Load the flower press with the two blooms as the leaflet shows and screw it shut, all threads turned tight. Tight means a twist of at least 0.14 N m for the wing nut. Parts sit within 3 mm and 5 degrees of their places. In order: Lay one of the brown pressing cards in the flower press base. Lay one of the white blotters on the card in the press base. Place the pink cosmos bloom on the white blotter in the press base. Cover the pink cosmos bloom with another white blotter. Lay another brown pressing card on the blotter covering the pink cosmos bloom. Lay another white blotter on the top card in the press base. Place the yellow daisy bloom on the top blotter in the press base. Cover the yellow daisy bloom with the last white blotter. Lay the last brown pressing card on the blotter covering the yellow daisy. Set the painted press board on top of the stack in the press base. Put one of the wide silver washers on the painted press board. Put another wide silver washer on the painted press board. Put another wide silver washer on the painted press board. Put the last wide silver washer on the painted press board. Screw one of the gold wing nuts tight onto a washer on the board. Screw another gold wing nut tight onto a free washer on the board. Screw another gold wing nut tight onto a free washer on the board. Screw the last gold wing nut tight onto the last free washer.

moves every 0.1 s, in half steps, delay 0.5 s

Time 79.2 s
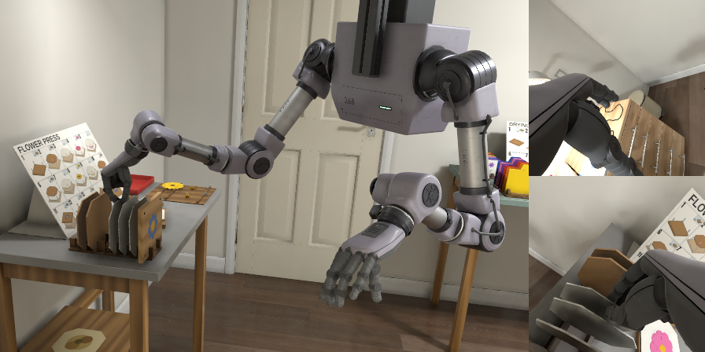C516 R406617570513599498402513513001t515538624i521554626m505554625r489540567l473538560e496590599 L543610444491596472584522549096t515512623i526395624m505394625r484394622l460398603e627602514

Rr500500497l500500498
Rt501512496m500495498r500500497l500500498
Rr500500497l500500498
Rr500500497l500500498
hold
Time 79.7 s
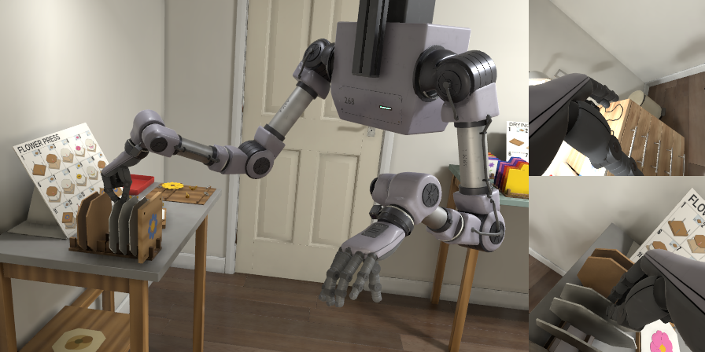C516 R406617570513599498402513513000t515539624i521552625m505553625r489540565l473538558e496590599 L543610444491596472584522549096t515512623i526395624m505394625r484394622l460398603e627602514

R500490500r500501497l500501498
R501476498501500504500
R501456502501500511500
R504440507503500513500r500501499l500501498
R505428518503500511500
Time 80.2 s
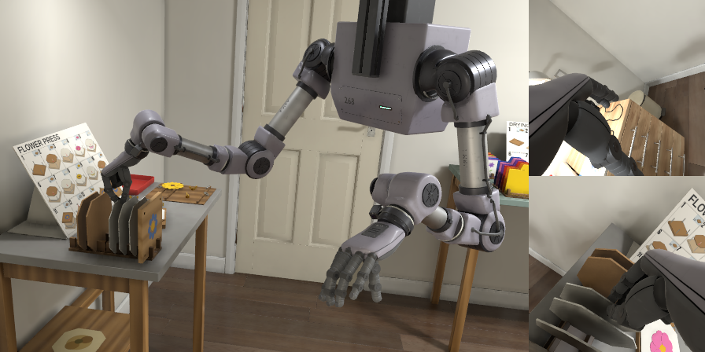C516 R406617570513599498402513513000t515539624i521552625m505552625r489540560l473538555e496590599 L543610444491596472584522549096t515512623i526395624m505394625r484394622l460398603e627602514

R505428528500500506500
R504430538501500504500i499492497r500501499l500501499
R504438545504498501500
R505456557512488501500
R506488574527472501500
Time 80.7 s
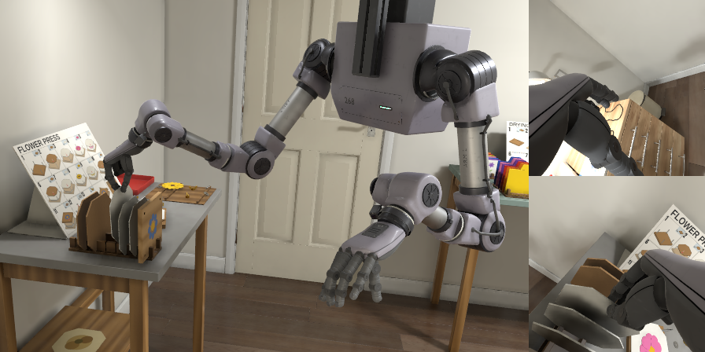C516 R407607571506600499401506513000t515540623i521552625m505552625r488541557l473539552e496591599 L543610444491596472584522549096t515512623i526395624m505394625r484394622l460398603e627602514

R508522590541458501500
R509548592551448502500
R509562594560438500500
R511564594565432498500
R514558597571426497500
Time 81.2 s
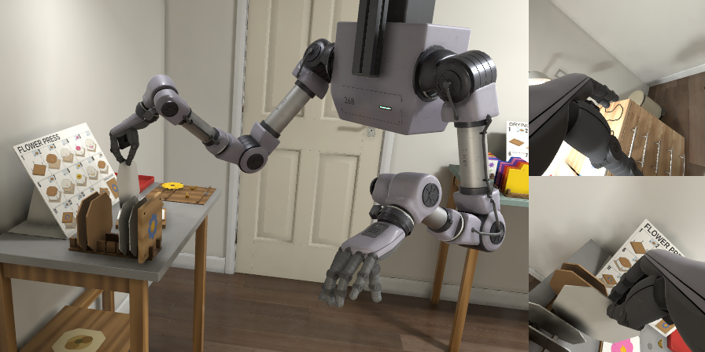C516 R408592583502600505400501507000t515540623i521552625m505552625r488543556l472540551e492589607 L543610444491596472584522549096t515512623i526395624m505394625r484394622l460398603e627602514

R517550596576420496500
R516546592579416493500
R517538582581414492500
R518532569581410492500
R521530558582406490500
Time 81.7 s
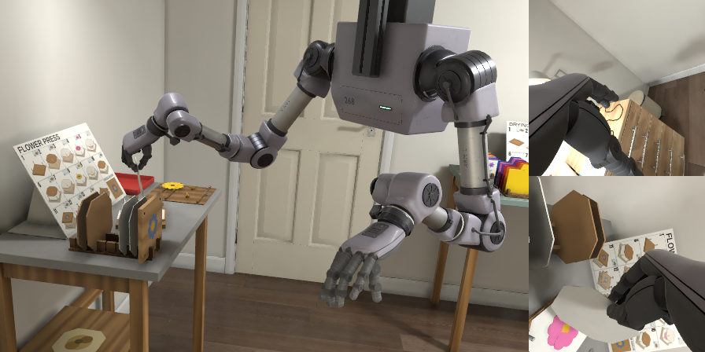C516 R409605609486585551410511458000t515540623i521552625m505552625r488543556l472540551e500591631 L543610444491596472585522549096t515512623i526395624m505394625r484394622l460398603e627602514

R523528544580406489500
R525526528576408488500
R529526514570412488500
R532526505563414489500
R537530496555420490500
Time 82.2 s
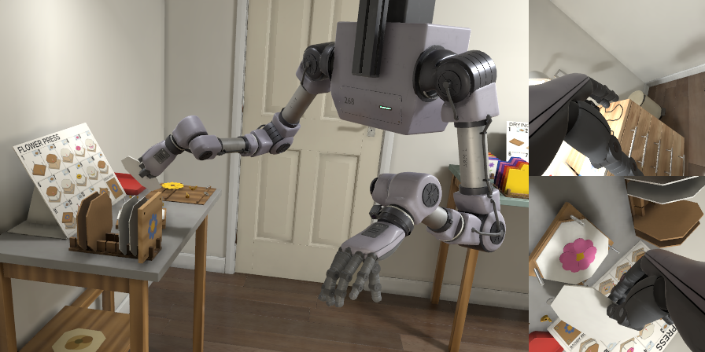C516 R412613631438539568461560430000t515540623i521552625m505552625r488543556l472540551e513585658 L543610444491596472585522549096t515512623i526395624m505394625r484394622l460398603e627602514

R536536491548428493500
R534542489539440494500
R526542491526458495500
R516530494513476497500
R507516498
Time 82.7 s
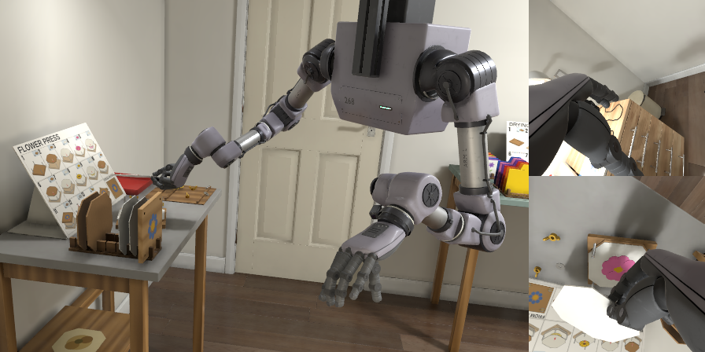C516 R418619634403517518511595472000t515540623i521552625m505552625r488543556l472540551e520569678 L543610444491596472585522549096t515512623i526395624m505394625r484394622l460398603e627602514

hold
hold
hold
R496506501502500492500
R494514500504498487500
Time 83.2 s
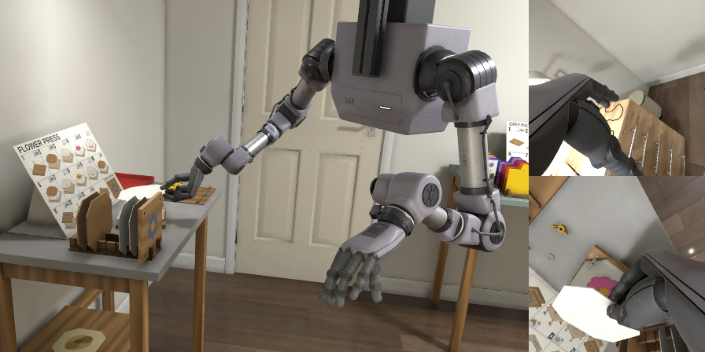C516 R425628630404520483520598503000t515540623i521552625m505552625r488543556l472540551e526567681 L543610444491596472585522549096t515512623i526395624m505394625r484394622l460398603e627602514

R492528498503498488500
R498544499
R502550499501500498500
R502544501
R498524501
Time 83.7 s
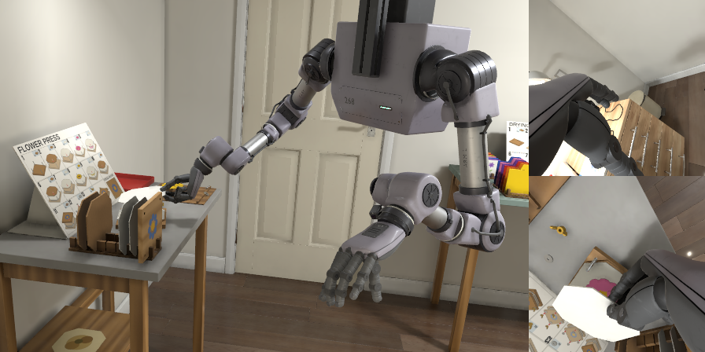C516 R425629631404522483522598504000t515540623i521552625m505552625r488543556l472540551e526567680 L543610444491596472585522549096t515512623i526395624m505394625r484394622l460398603e627602514

R499508502t502509497i500494498m500496498
R500500500t501503499i500498499m500499499
Rt500499500i500501500m500501500
hold
Rt500499500i500501500m500501500
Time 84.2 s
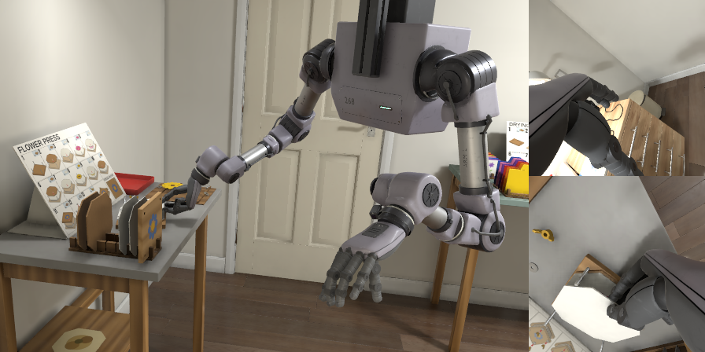C516 R424640630405528483527596505000t515540623i521552625m505552625r488543556l472540551e529577673 L543610444491596472584522549096t515512623i526395624m505394625r484394622l460398603e627602514

Rt500499500i500501500m500501500
Rt500497500i500503500m500503500
Rm500503500
Rt500498500
Rt500501500
R500500500501500498500
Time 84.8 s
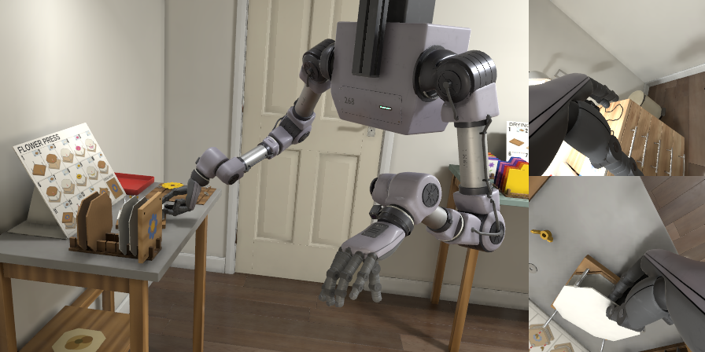C516 R424641630405528483527596505001t515538624i521554626m505554625r488543556l472540551e529578672 L543610444491596472584522549096t515512623i526395624m505394625r484394622l460398603e627602514

R500500500503500490500
R500498500502500484500
R500498500505502476500
R501500502504502472500
R502498501504500470500
R502498501504500470500
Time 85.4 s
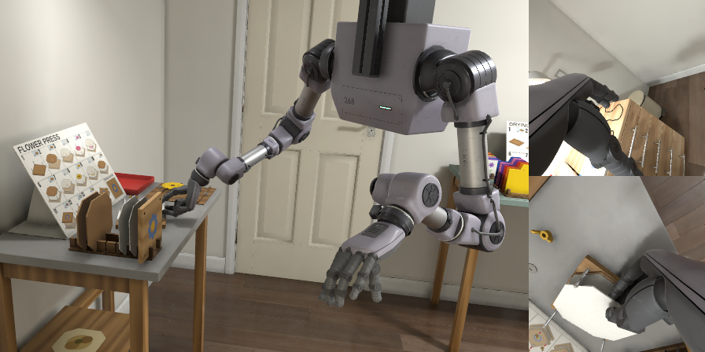C516 R424641630406528483527596506006t515536624i521557626m505557625r488543556l472540551e529578672 L543610444491596472584522549096t515512623i526395624m505394625r484394622l460398603e627602514

R506500502505500476500
R508502500503500482500
R510504501502500486500t500499500i500503500m500502500r500499504l500499503
R510504503503502490500t500498500r500499505l500499504
R510504503502502494500r500499505l500499504
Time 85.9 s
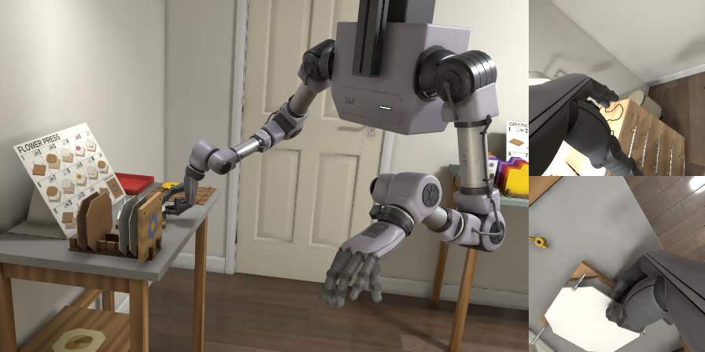C516 R425641631413547484546588508005t515537624i521557626m505557625r488543556l472540551e521575673 L543610444491596472584522549096t515512623i526395624m505394625r484394622l460398603e627602514

R510504503501500496500r500499504l500499504
R506502502r500499504l500499504
Rr500499504l500499503
Rt500499501l500499502
hold
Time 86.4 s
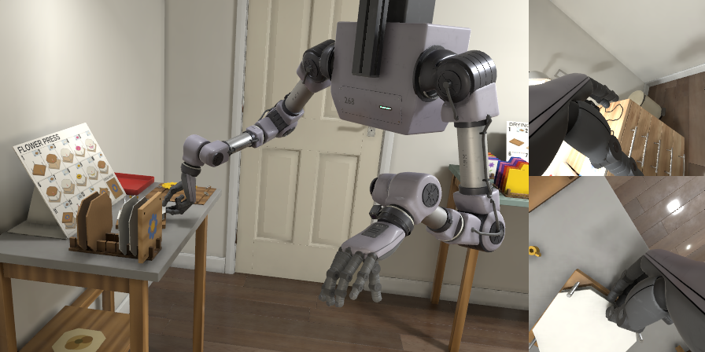C516 R427642631421560486559580511008t515536624i521559626m505559625r488542559l472539553e517574672 L543610444491596472584522549096t515512623i526395624m505394625r484394622l460398603e627602514

R500498500r500500501l500500501
R504484501
R505468504500502500500t500499500m500501500
R495448509497514503500
R480436513492532508500
